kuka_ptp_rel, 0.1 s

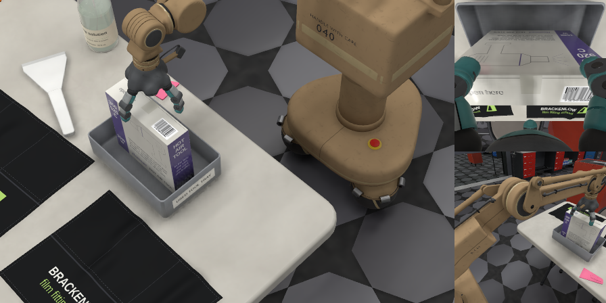R joints 4 66 93 0 85 -64, 815 -50 983, 9 0 -100, 50 86 4, 123, tips 0 -72 120, 62 36 120, -62 36 119. Torso joints 74. Camera 1443 954 2348, -38 -45 -81, -72 69 -4

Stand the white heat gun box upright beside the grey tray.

PTP_REL {A1 -0.01, A2 0.23, A3 1.27, A4 0.00, A5 -0.01, A6 0.01}
GRIP(123.4)
